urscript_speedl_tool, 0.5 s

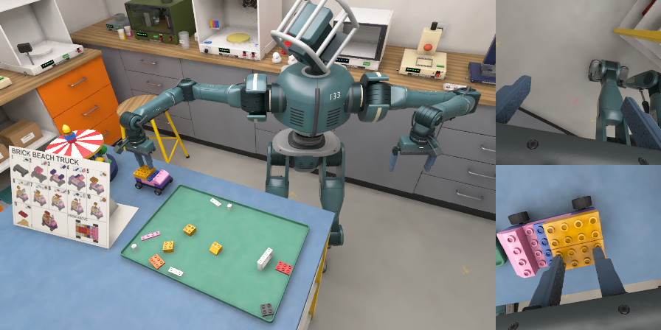R -453 816 964, 0 100 0, -91 0 41, 35. L 530 758 829, 1 100 0, -100 1 8, 110. Base. Camera 906, -3 66 75, 100 5 0

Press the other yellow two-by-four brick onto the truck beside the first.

speedl(in_tool([-0.002, 0.000, 0.021, 0.00, 0.00, 0.00]), a=5) # right
rq_move(173) # right
speedl(in_tool([0.000, 0.000, 0.000, 0.00, 0.00, 0.00]), a=5) # left
rq_move(0) # left
set_base([0.000, 0.000, 0.000])
